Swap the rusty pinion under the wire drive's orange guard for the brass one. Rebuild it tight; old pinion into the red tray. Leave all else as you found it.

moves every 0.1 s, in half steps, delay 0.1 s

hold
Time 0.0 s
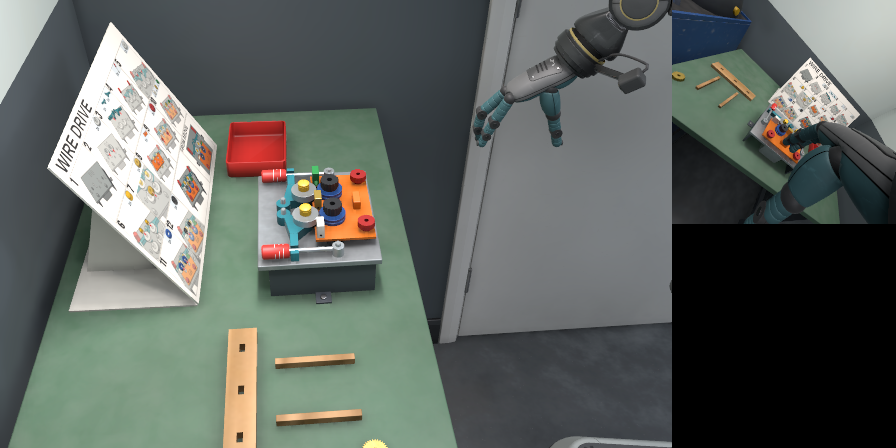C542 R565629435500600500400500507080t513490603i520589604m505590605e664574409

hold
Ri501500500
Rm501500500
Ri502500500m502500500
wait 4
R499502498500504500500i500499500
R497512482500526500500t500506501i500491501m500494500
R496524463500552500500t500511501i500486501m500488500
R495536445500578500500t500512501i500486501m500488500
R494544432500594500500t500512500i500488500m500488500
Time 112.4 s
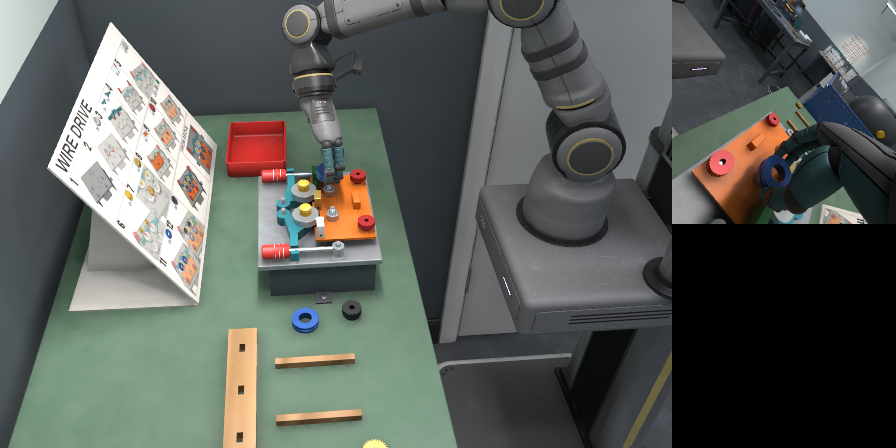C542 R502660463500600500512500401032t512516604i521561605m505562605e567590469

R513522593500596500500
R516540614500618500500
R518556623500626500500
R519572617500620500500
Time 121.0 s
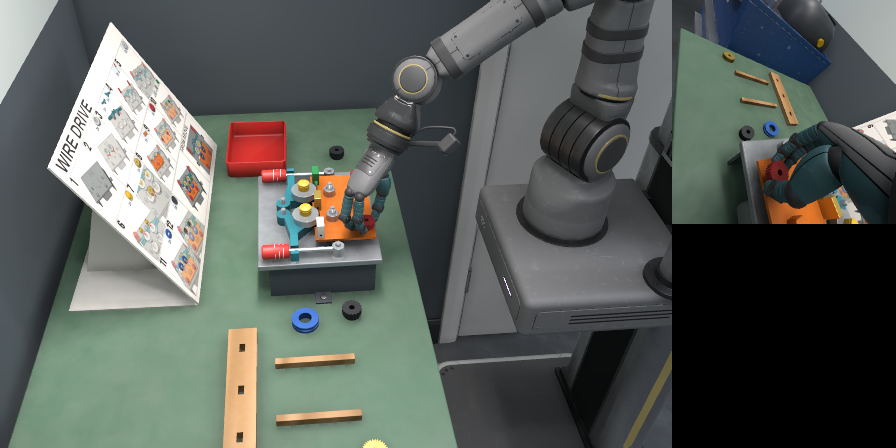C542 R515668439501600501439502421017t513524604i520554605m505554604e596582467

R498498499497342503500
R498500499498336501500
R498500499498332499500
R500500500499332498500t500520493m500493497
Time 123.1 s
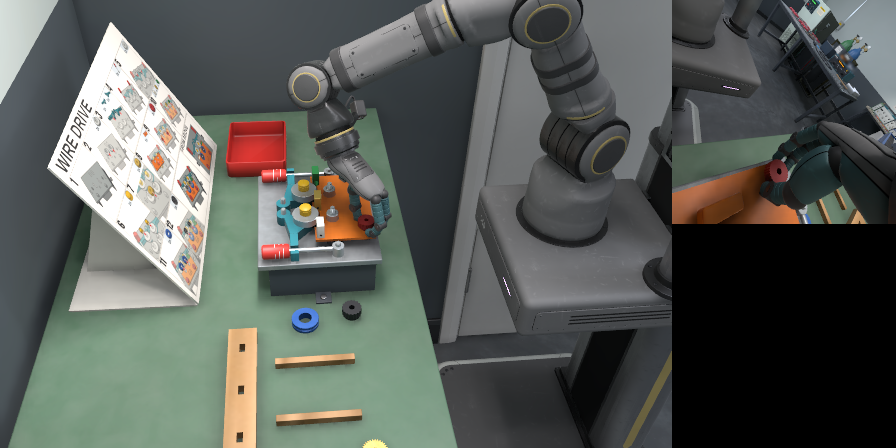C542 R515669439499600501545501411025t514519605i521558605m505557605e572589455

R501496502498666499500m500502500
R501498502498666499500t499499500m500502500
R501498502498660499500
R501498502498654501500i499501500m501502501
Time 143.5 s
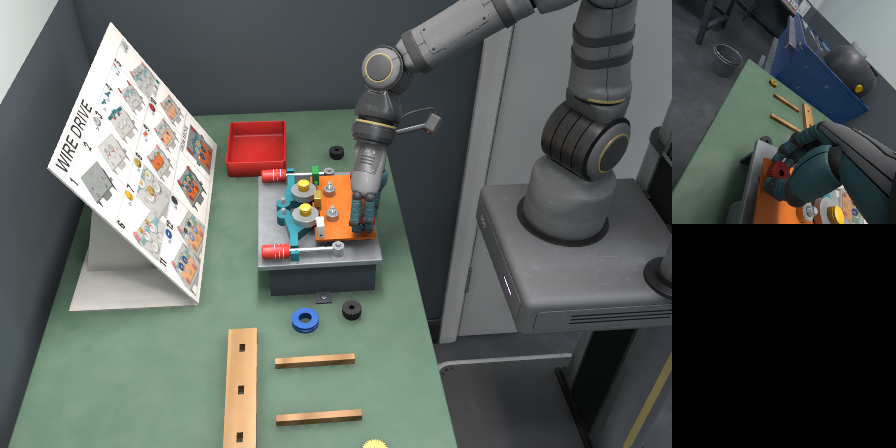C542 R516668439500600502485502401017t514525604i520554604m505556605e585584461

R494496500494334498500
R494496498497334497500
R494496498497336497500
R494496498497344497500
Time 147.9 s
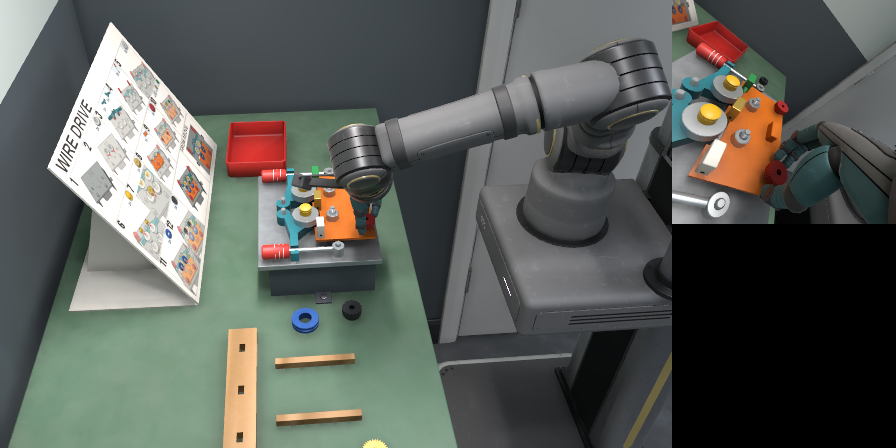C542 R515668439499600501551500586029t513518604i520560605m506560605e581603419

R498500501499576498500
R499498502
hold
hold
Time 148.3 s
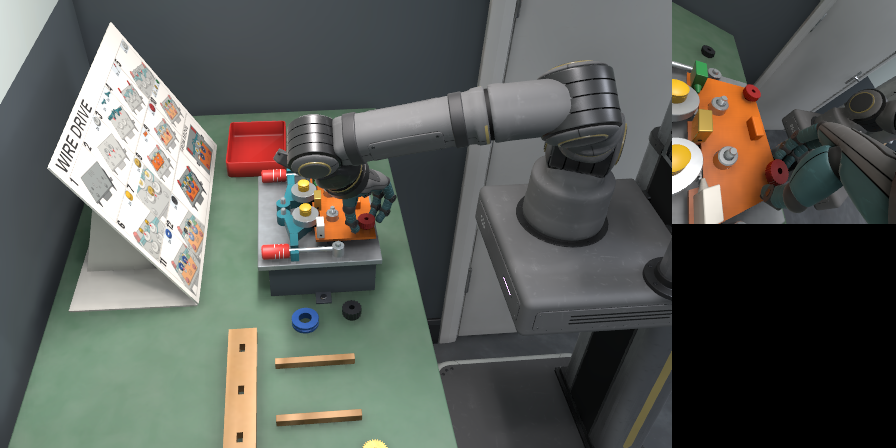C542 R515668439500600501576499565029t513518604i520560605m506560605e574607419

hold
Rt500501500m500499500
Rt500504500i500496500m500496500
hold
Rt500504500m500496500
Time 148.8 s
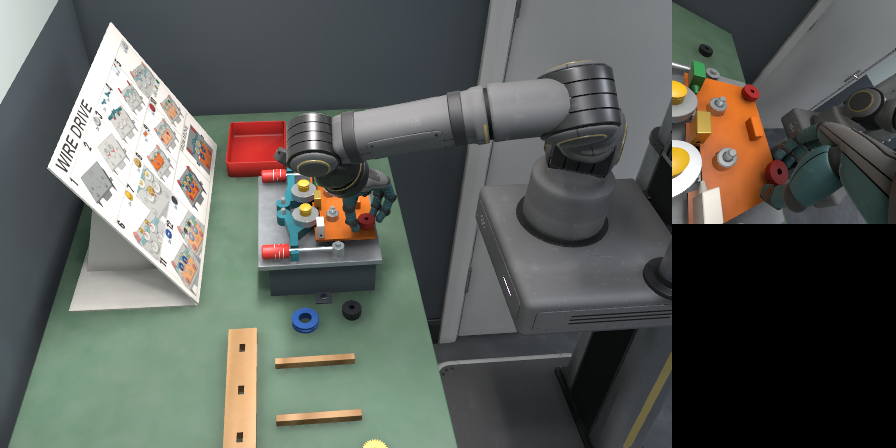C542 R515668439500600500576500565026t513520604i520559605m506558605e574607419

Rt500503500i500496500m500496500
R499498502500492500500t500498500i500496500m500496500
R499498502500452500500t500499500i499500500m499500500
R499498502500404500500t501508498i499498499m499497499e566460510
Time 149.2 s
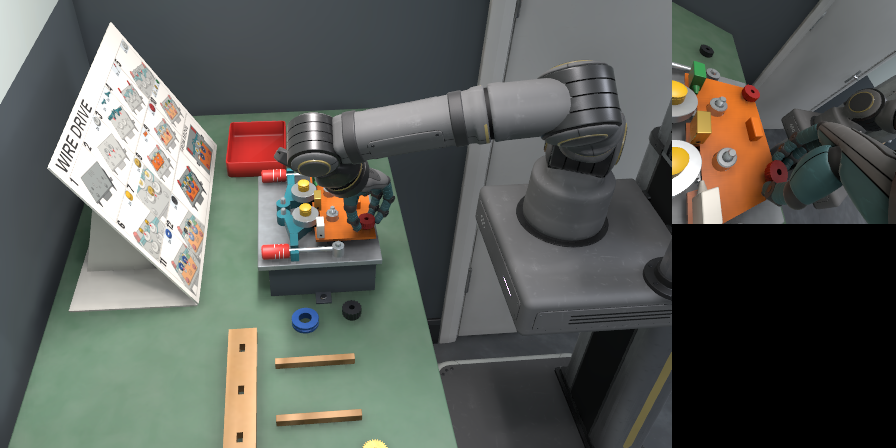C542 R515668439500600500573500569022t513520604i521556605m506556605e575606419

R499498502500366500500t501517496i498494498m499494497
R499498502500346500500t502521493i499491497m500491496e606424550
R499498502500338500500t501518494
R499496502502336501500t501519494i499491498m500491497e594412616
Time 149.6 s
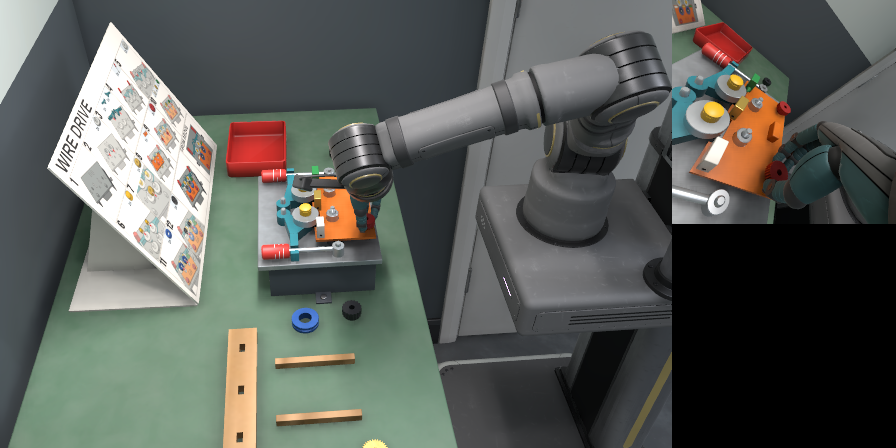C542 R515667439499600500507501600018t514524604i520554605m505555604e590596424

R499496502502344501500
R500502500502356499500e569444619
R500504500501360496500e569470588
R500504500501358498500
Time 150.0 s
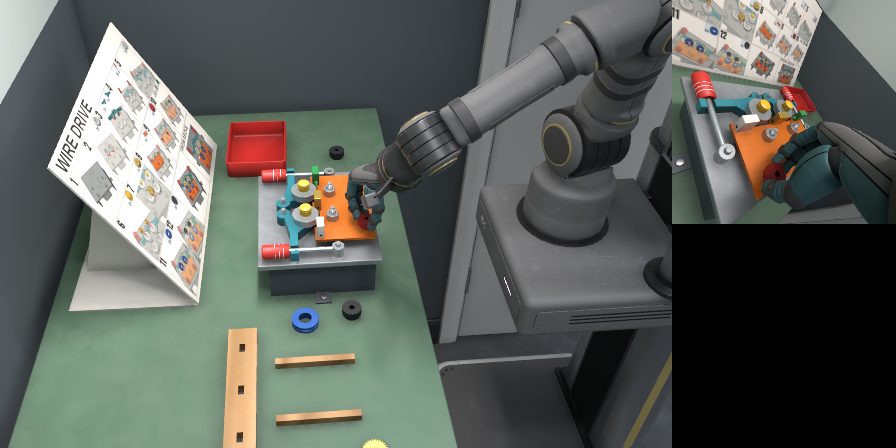C542 R515667439500600500433500575018t514523604i520554605m505554605e602586442

R500502500500356500500
R500502500499368502500
R499500502499380502500
R499500502499392502500t500519493
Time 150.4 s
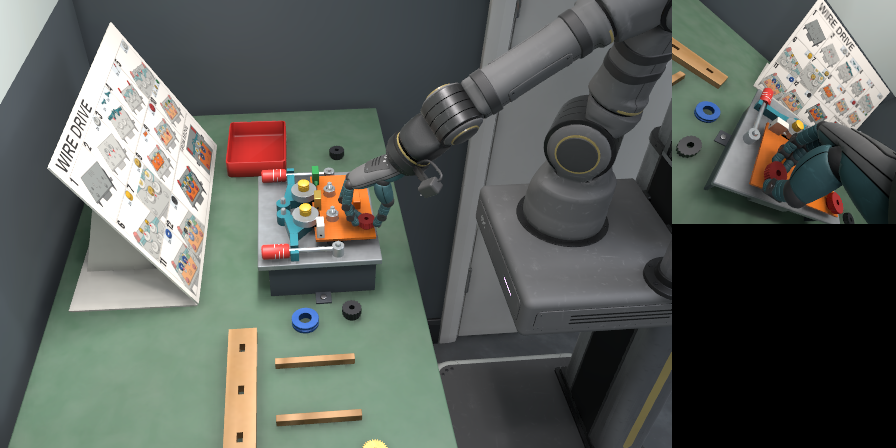C542 R515667439501600500401501511018t514524604i520554605m504554605e609584455

R497500503499396502500
R497502503501398502500
R497502503501398502500
R497502503500388500500
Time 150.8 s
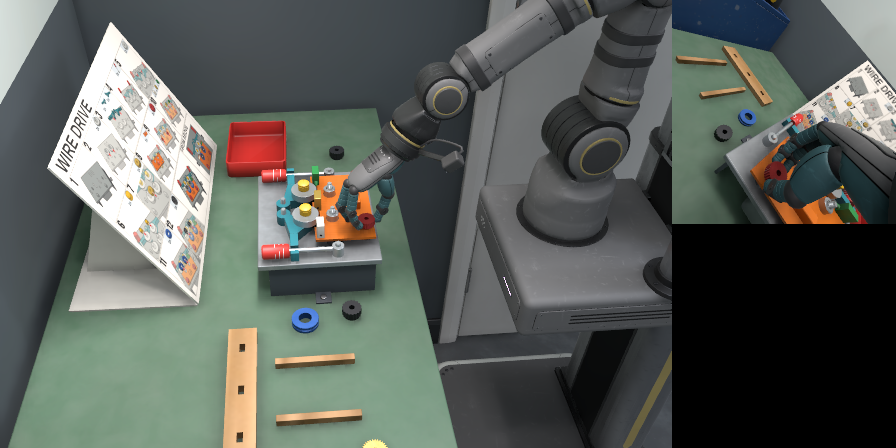C542 R516667439501600500409501458018t513524604i520554605m504555605e605583467

R498502501500376500500
R498500501498362501500
R496498501497348503500
R496496501497340503500
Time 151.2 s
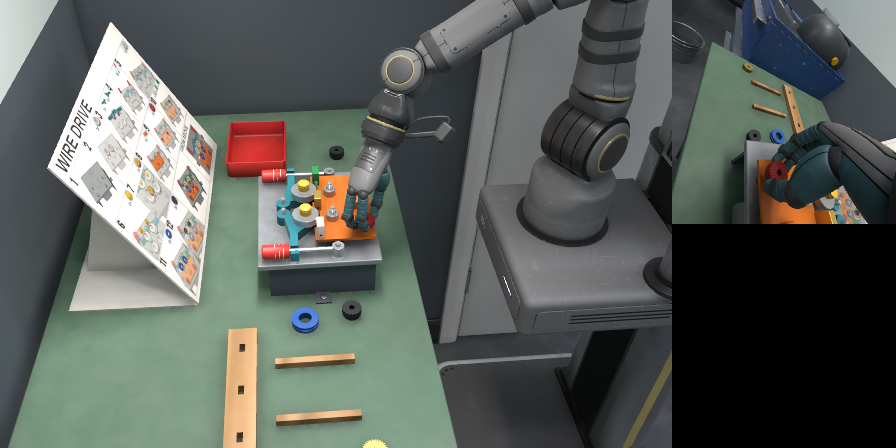C542 R516667439501600501456502410018t513524604i520555605m504555605e592583465

R496496501498336501500
R498496499498334499500
R498494499499334498500t499519494
R500494500499334496500
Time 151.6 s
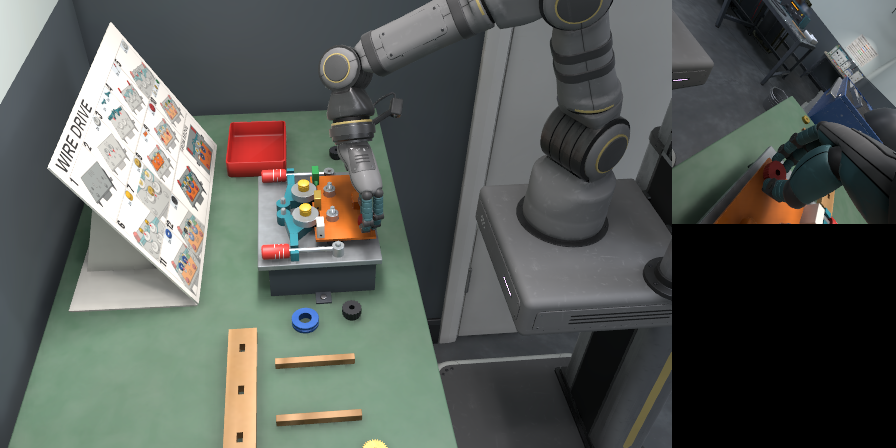C542 R515667439498600501541502409018t514524604i520555605m505554605e573588454

R500494500499334496500
R499494502499360496500
R498494501499406496500
hold
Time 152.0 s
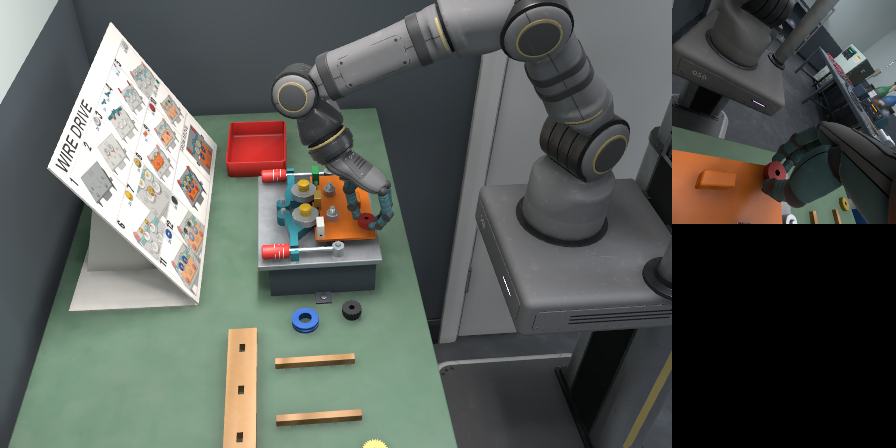C542 R515666439500600500593500463018t513524604i520555605m505554605e564594449

hold
R499498502
hold
hold
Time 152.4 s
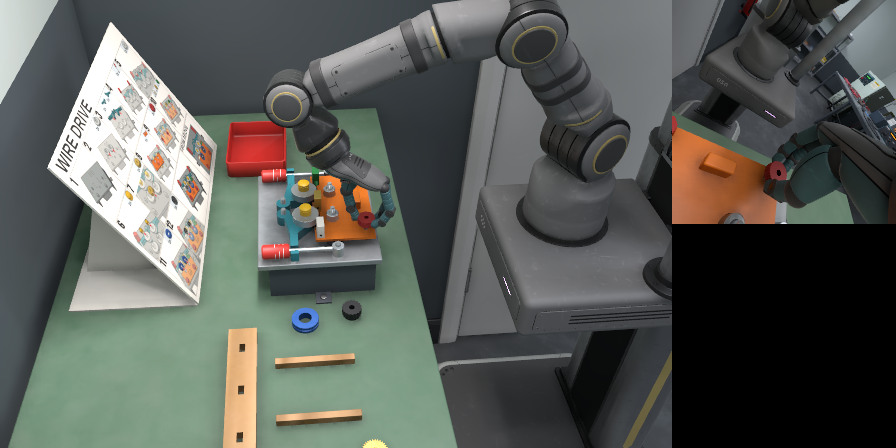C542 R515666439500600500596499471018t512524604i520555605m505555605e563595448

R499494502
R500490500500504500500
R500482500500518500500
R500476500500534500500
R504480495500554500500
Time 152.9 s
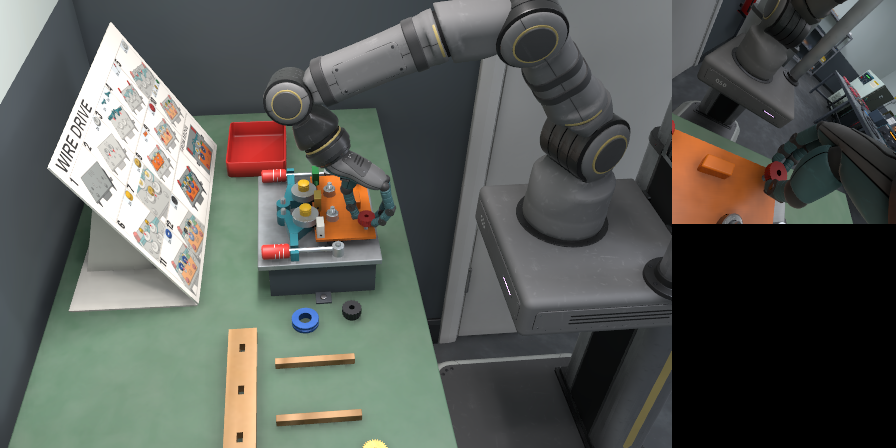C542 R515665439500600500594500466018t512524604i520554605m505555605e564594449

R508488486500566500500
R517508463500578500500
R525528439500586500500
R535548412500602500500
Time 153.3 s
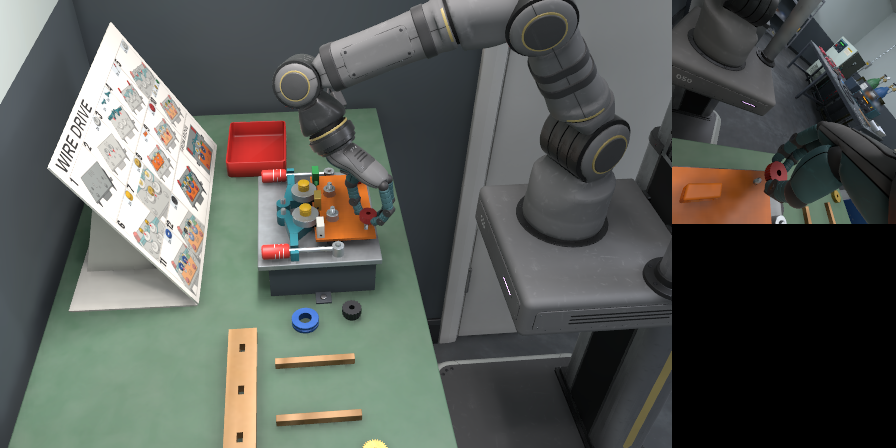C542 R517664435500600500577500436018t512524604i520554605m505555605e569591451

R542564395500612500500
R542576400498608499500
R536586415498590499500
R526592443498564499500e514498485
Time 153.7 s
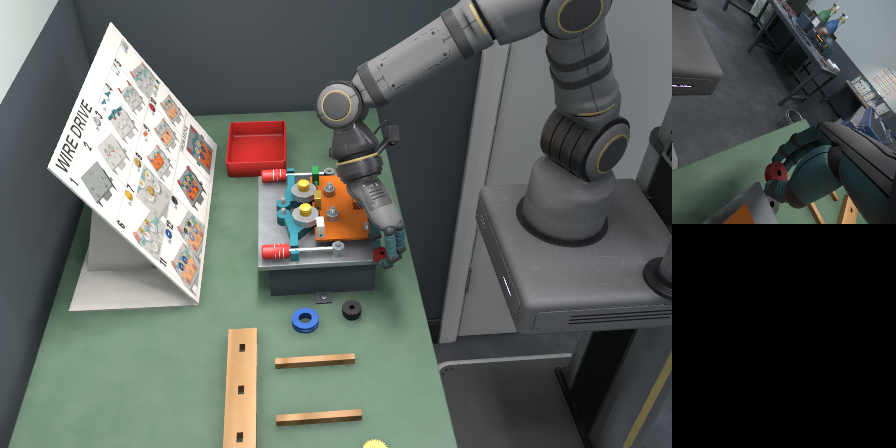C542 R522673420500600500531500405018t511524604i520554605m505555605e578586453

R515590467500540500500
R509574484
R504552495
R502534499
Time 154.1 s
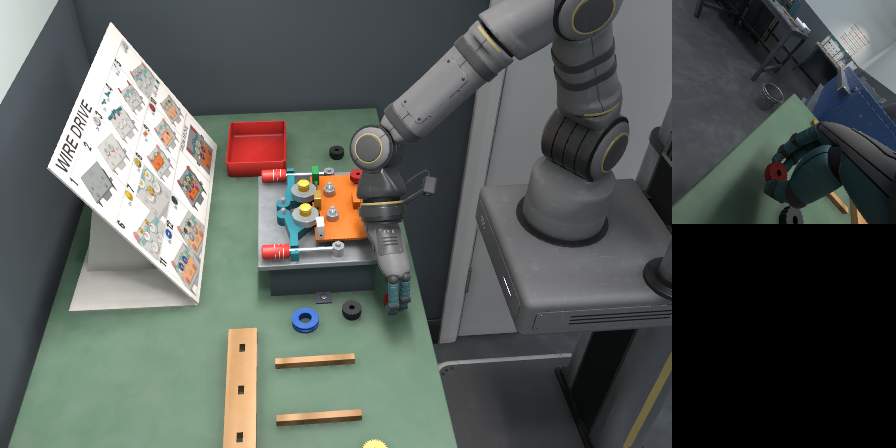C542 R525686414501600500509500400018t511524604i520554605m505555605e576588449

R500520500
R499512502
hold
R499502502t503518494m500490496
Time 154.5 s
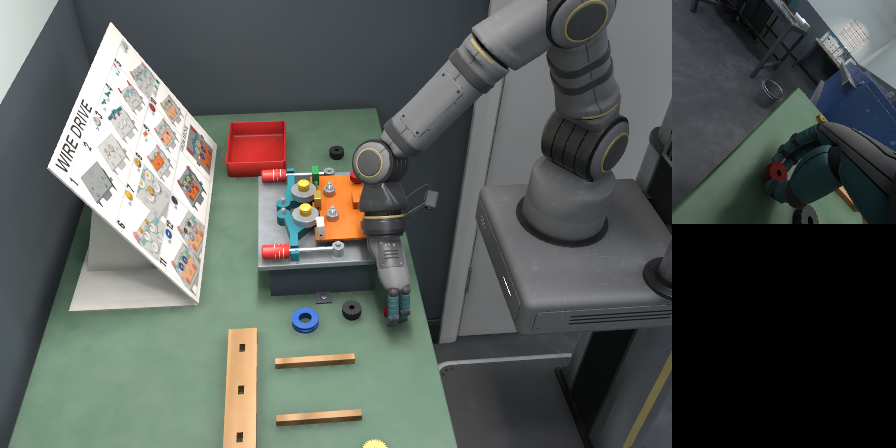C542 R525690414500600500509500400018t511524604i520554605m505555605e575589449

hold
hold
Rt501509497i499495498m500495498
Rt499500500i500499500m500500501
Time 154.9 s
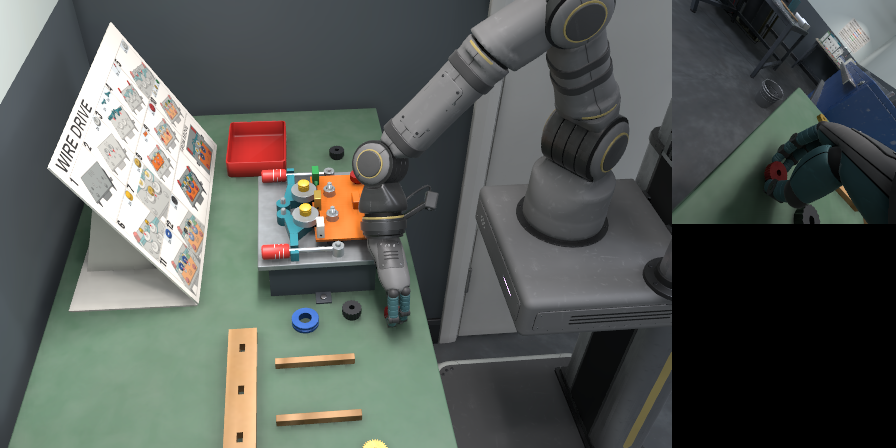C542 R525690414500600500509500400018t512524604i520554605m505555605e575589448

Rt499499500i500501500m500501500
Rt499499500i500502500m500502500
Rt500499500i500503500m500502500
Rt500498500i500503500m500503500
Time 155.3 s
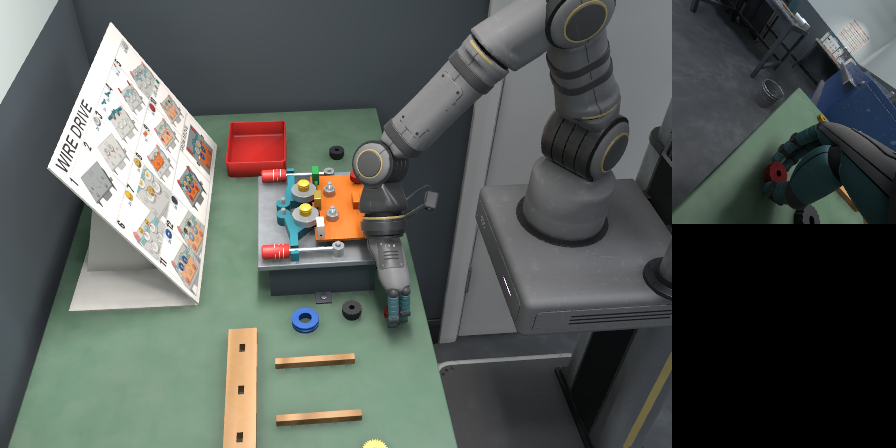C542 R525690414500600500509500400022t511522604i520556605m505557605e575589448

R500494500t501494500i500505500m500505500
R500486500t501495500
R499462502t501497500m501502500
R499438502500502500500
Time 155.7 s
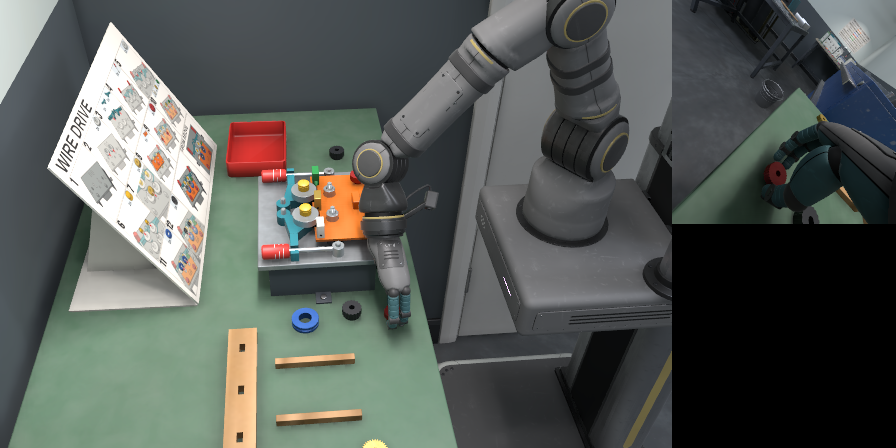C542 R525689414500600500509500400031t512517604i520561605m505562606e576588449

R496406505500510500500
R490384512500522500500
R481384524500548500500
R473400536500574500500
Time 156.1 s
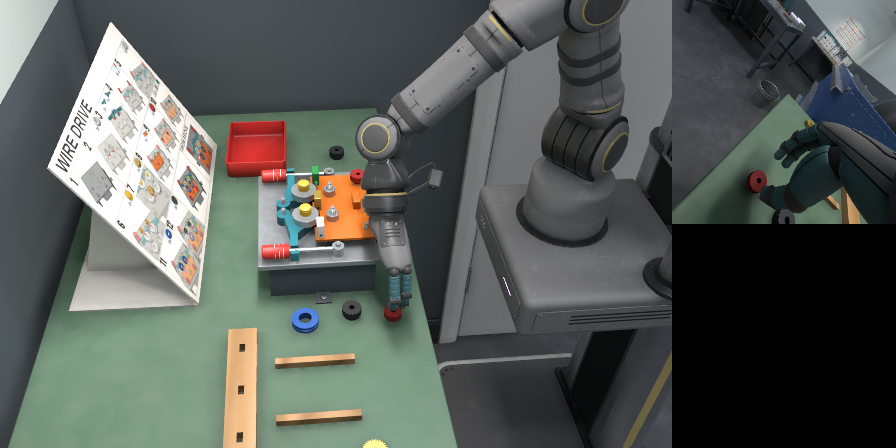C542 R524675415500600500502500400031t512517604i520561605m506561606e585584457

R463430550500606500500
R454454560500628500500
R452474561498634499500
R452486559498630501500
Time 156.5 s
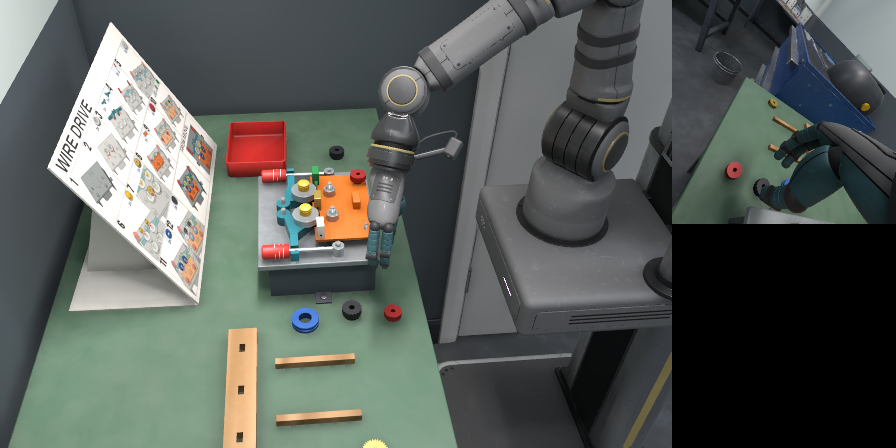C542 R519664422501600501450502413031t512517604i520561605m506561606e597582467

R453492556499624504500
R458494553499618504500
R461496549499614504500
R467498551499616502500
